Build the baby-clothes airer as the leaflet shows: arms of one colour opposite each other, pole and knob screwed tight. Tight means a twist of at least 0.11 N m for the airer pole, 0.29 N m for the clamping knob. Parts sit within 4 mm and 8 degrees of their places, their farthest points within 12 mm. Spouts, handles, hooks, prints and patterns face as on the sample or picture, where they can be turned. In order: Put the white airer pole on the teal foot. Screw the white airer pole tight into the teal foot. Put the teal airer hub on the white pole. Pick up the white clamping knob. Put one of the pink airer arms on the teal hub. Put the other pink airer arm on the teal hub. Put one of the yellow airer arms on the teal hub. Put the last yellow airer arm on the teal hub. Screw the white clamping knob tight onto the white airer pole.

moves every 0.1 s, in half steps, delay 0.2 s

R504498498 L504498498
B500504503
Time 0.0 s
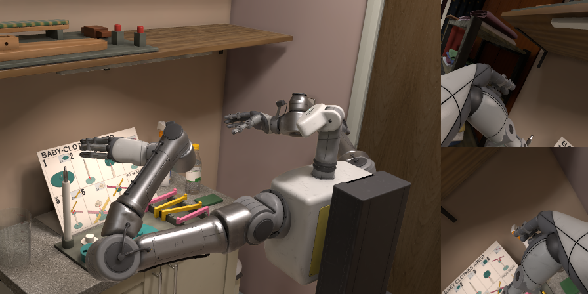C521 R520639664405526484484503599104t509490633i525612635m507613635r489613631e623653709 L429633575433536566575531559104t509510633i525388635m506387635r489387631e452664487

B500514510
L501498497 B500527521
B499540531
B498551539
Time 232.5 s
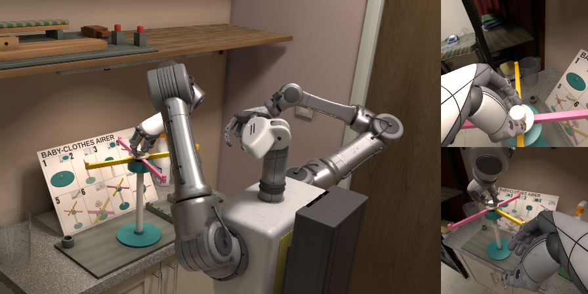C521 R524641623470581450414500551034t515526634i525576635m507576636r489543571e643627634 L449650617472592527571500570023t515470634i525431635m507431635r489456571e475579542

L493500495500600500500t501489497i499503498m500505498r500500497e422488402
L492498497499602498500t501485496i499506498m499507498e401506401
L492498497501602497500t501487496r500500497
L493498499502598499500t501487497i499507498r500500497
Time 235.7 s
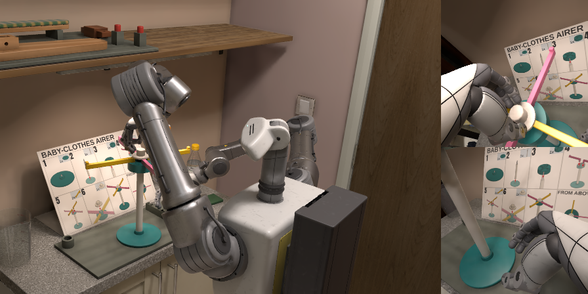C521 R466709633467574441413501550043t514521634i525581635m507581636r489543571e586645676 L448650618500600505599500489035t514475634i525424636m507424635r489457571e459577527

R446516457
R460510455501502502500
R471506458
R478504464
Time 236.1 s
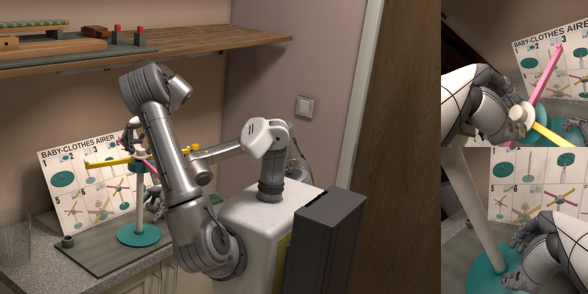C521 R453714624466573440414501550043t514521634i525581635m507581636r489543571e567652678 L448650618499600500600501498035t514475634i525424636m507424635r489457571e462578532

R487500477
R497500488
hold
hold
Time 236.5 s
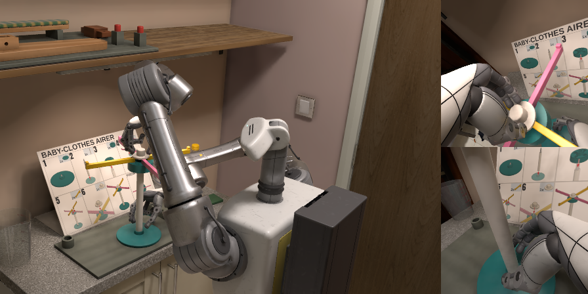C521 R449715619465572441414500551043t514521634i525581635m507581636r489543571e561657678 L448650618499600500600501498035t514475634i525424636m507424635r489457571e462578532

Rt500503500i500498500m500497500 Lt500499500i500502500m500501500
Rt501506500i500495500m500494500 Lt501495500i500506500m500504500
hold
Rt501505500i500495500m500494500 Li500506499m500504500
Rt501504500i500495500m500494500 Lt501496500i500506499m500504500
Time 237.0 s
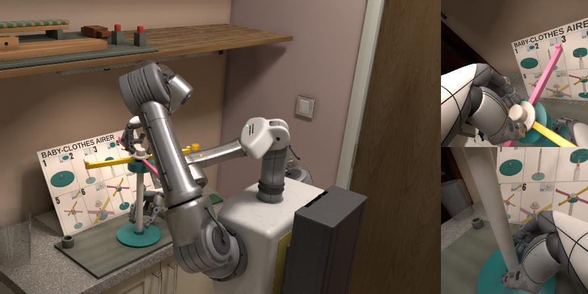C521 R449715618465572441414500551039t514523634i525579635m507578636r489543571e561657678 L448650618499600500600501498032t515474634i525426636m507425635r489457571e462578532

Ri500495500m500494499 Li500505500m500504500
Rt501503500i500495500m500494499 Lt500501500i500499500m500504500
Rt501504500i500495500m500494500 Lm500504500
Ri500495500 Lt501492498i499505499m499503499
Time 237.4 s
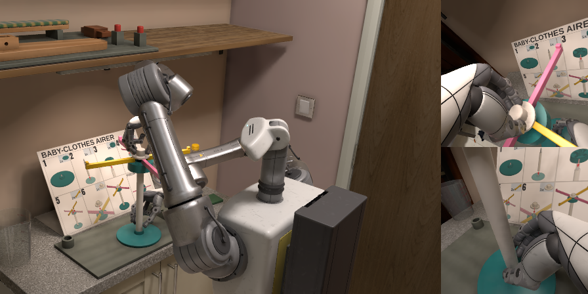C521 R449715619465572441414500551026t515529634i525572635m507571636r489543571e561657678 L448650618499600500600501498023t515470634i526431635m507430635r489457571e462578532

Rt501504500i500495500m500501500 Lt502475493i498514497m499510496r500499498
Rt500499500i500497500 Lt503473491i498515496m499511495r500500497
Rt501515495i499493497m499491496r500500498 Lt503471489i498515494m499513494r500500497
Rt503530488i498485494m499483493r500500497 Lt503470489i498516494m499513494r500500497
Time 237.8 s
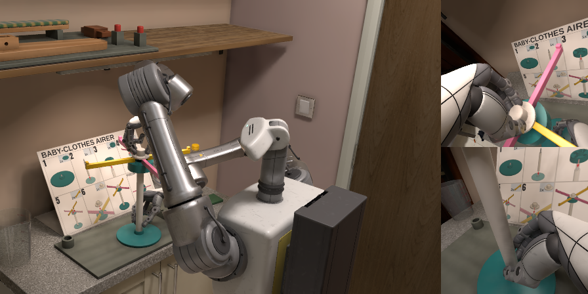C521 R449715619465572441414500551019t516532634i526567636m507568636r489543571e561657678 L448650618499600500600501498020t515468634i526432636m507432635r489456570e462578532

Rt503530488i497484494m499483493 Lt503470489r500500497
Rt503528489r500500497 Lt503471488m500513494r500500497
R501500497t503528489r500500497 L500504496t503470488r500500497
R501502497t503528489r500500497 L500508496t502471488i496516494r500499497
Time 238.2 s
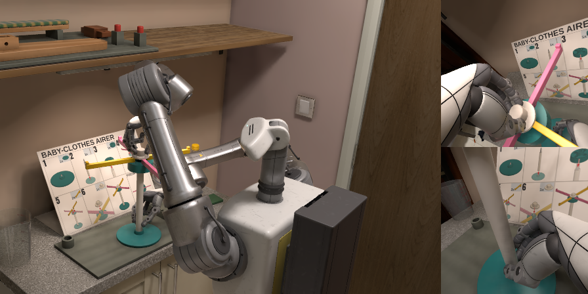C521 R449716619465572441414500551015t516535633i526566635m508566635r489543569e561657678 L448650618499600500600501498018t516468634i526433635m506433634r489456567e462578532

Rt503528489r500501497 L501512497500506500500t503469487i496518493m500513494r500499497
Rt503532486i498483493m498483492r500501497 L499516498499512498500t503465485i496520492m500515493
Rt504536483i497481492m498481491r500501497 L498516496499522498500t504461482i496522491m500517492r500499498
Rt504539481i497479491m498479490r500501497 L499516498499532498500t504460481i496523491m500518492
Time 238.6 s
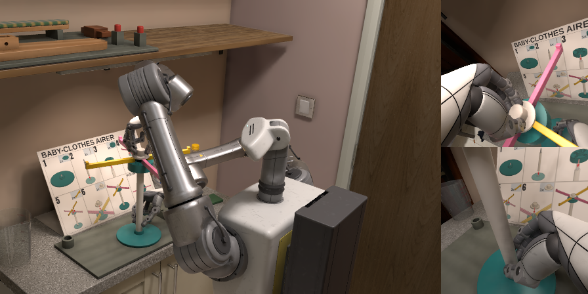C521 R449716619465572441414500551015t516535633i525566635m508566635r489544565e561658678 L448650618499600501600501497018t516467634i526432635m506433634r489455563e462578532

Rt504539481 L499516498497546499500t505459480i496522491r500499499e466504472
Rt504539481r500501498 L499516498499558498500t505459480r500499499e458506463
Rt504539481r500501498 L501516497500564500500t505459480m499518491e446514457
Rt504539481 L501516497499564498500t505459480e437524457
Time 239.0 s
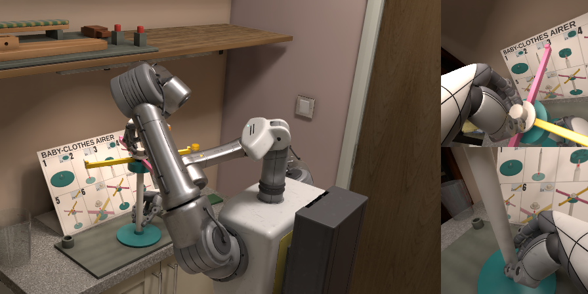C521 R449716618465572441414499551014t516535633i526566635m504565635r489545562e560658678 L448650617499600500597501475018t516467634i526433635m507433634r489454561e457578528

Rt504539481i496479491 L499516498499564498500t505459480e433530462
Rt503539481 L499516498499562498500t505459480
Rt503539481 L501514497499552498500t505459480
Rt503539481m502480489 L501514497499540498500t505459480
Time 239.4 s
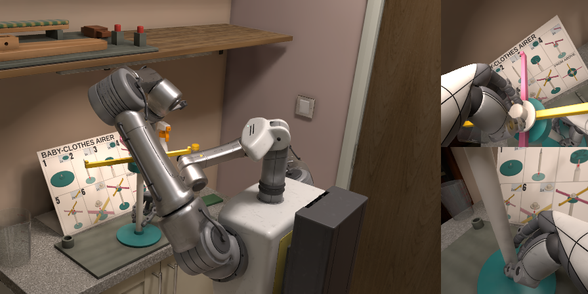C521 R449716618465572441414499551014t516535633i526566635m503565635r489546560e561658678 L448650617499600500577501436018t516467633i526432635m507433634r489454560e447581518

R501502497t503539481 L501514497499522498500t505459480
Rt503539481m504479489 Lt505459480
Rt502539481 Lt505460480
Rt502538481i495478491 Lt505460480
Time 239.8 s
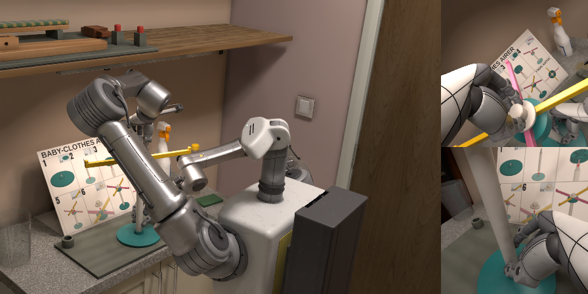C521 R449716618465573441414499551013t516535633i526566635m499563634r489546560e561658678 L448650617499600501557501418018t516467633i526432635m507433634r489454560e438586513

Rt502538481m506479489 L501514497499504498500t505460480
Rt501538481 L501514497499514498500t505460480
Rt501538481i498477490m505479488 L502514499497526499500t505460480
Rt500538481 L502514499497540499500t505460480
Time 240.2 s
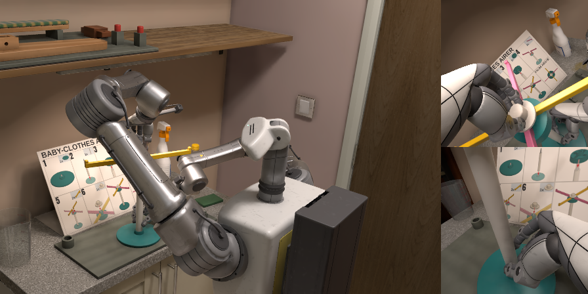C521 R449716619465573441414499551014t516536633i524567635m500564635r489546560e561658678 L448650617499600501555501417018t516467633i526432635m507432634r489454560e438586513

Rt500538482m503479489 L501514497499550498500t505460480
Rt500537481m499481490 L501514497499546498500t505459480
Rt500538481 L503514496499534498500t505459480e468538498
Rt500538481i493477490m503481490 L503514496499520498500t505459480
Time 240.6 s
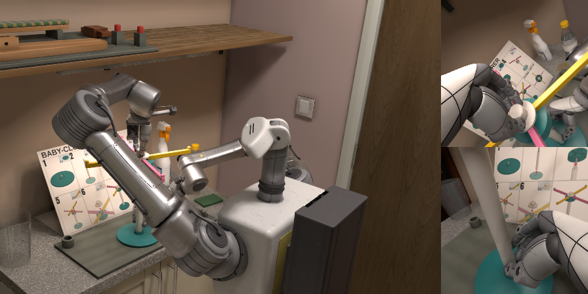C521 R449716619465573441414500552013t516535633i529566635m504563634r489546560e561658678 L448650618499600501530501405018t516467633i526432635m507433634r489454560e431592510

Rt500538481m499482491 Lt505459480
Rt500538481m499481490 Lt505459480
Rt500538481i494476489m504481489 Lt505459480
Rt500537481m502481490 Lt503468487i497517494m499514494
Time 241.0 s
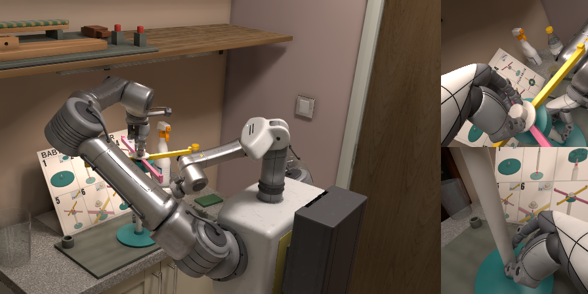C521 R449716619465573442414500551012t516536633i528566635m503563634r489546560e561657678 L448650618499600501520501402018t516467633i526432635m507433634r489454560e427596509

R497498490t500538481 L501514497497496499500t501489497i499506498m500505498
Rt500538481i489476489 L501514497497490499500t500501500i500499500m501500500
Rt500538481i488476488m505481489 L501512497498488501500m501499500
Rt500538481i489475487 L501508497500488500500i500499500m500499500
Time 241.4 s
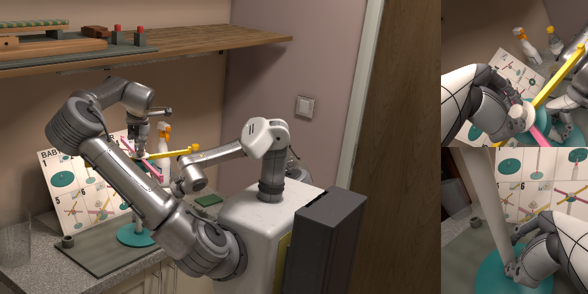C521 R449716619465573441414500551011t516536633i534564635m500561633r489546560e561658678 L448651618500600501522501402019t516468633i526432635m506433634r489454560e428596509

Rt500538481i494475488m504481489 L502498495500488500500t500499500i500498500m500499500
Rt499538481i499477490m502483490 L502492495500486500500t500501499i500496500m500497500
Rt499539481i500479491m500484492 L503492496500474500500t499505500i500492500m500492501r500501503
Rt499539481i501480492m498485493 L502494495500460500500t499505500i500494500m500491501r500502506
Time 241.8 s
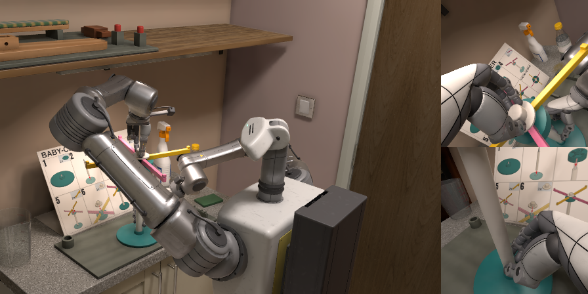C521 R449716620465573441414500551013t516535633i521565634m508563634r489546560e561657678 L448651618500600500532500405024t515471634i526430635m507430634r489454560e431593510

Rt499538481i499478491 L502496495500440500500t499504501m500495501r500503507e561450530
Rt498537481m499483491 L503498496500424500500t500501500m500500501r500502507
Rt498537481m499484491 L501496497501416502500t500499500r500501505
Rt498537482i499477490m499483491 L498498496501414502500m500501500
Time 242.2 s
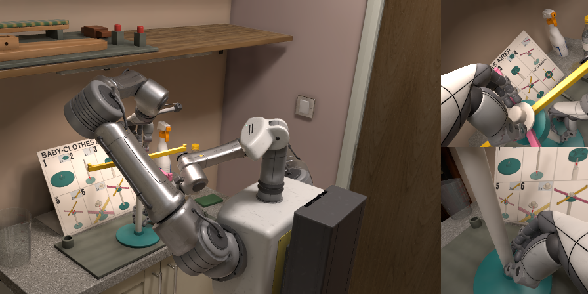C521 R449716619465573441414500551012t516536633i523566635m507563635r489546560e561657678 L448650618501600500565499424036t514476634i526424635m507423635r489457567e442583515

Rt497537482 L498498496499414503500r500500502e582476569
Rt497536482 L500498496499418503500
Rt497537482 L502498495499432503500
Rt497536482i496476489 L500498496500450500500
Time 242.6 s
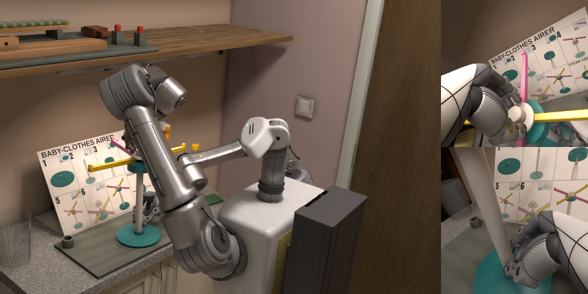C521 R449716619465573441414500551012t516536633i526566635m506563635r489546560e561658678 L448650618500600500595500468034t514475634i526424635m507424635r489457571e453578523

Rt497537482 L499498494500472500500
Rt497537482
Rt497537482i492476489
Rt497537482 L500500496500500500500
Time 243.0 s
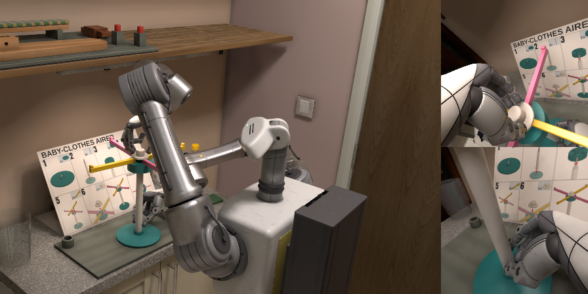C521 R449717620465573441414501551012t516536633i530565635m506562635r489546560e561658678 L448650618500600500600500498034t514475634i526424635m507424635r489457571e462578532

Rt498528488i495481492m500487493 L500500496
Rt498510497i508493498m501495498
R497494490t500499500i509501501m501500500 L498500492
Ri505501500m500501500
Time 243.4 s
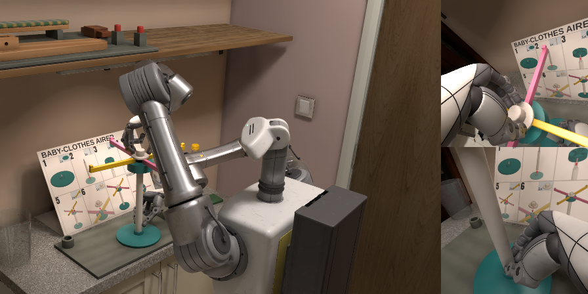C521 R449716620465573441414500551012t516536633i521565635m506563635r489546560e561658678 L448650618500600500600500498034t514475634i526424635m507424635r489457571e462578532

R498492487t500499500i502501500 L497498490
R501494493i502500500m499502500
R503492501t500499499i502502499m500503499
R511490514t499494500i500506500m500508500r500499503
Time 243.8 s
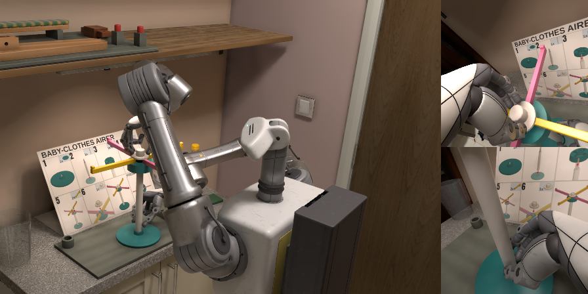C521 R449716619465573441414500551017t516533633i528568635m506565635r489546560e561657678 L448650617500600500600500498034t514475634i526424635m507424635r489457571e462578532

R523490529t498490500i499510499m500512500r500499506
R541486544t498488501i498511500m500513500r500499506
R558478552502500499500i497508500m500510500r500499506
R571470546504500498500r500499505e578448491
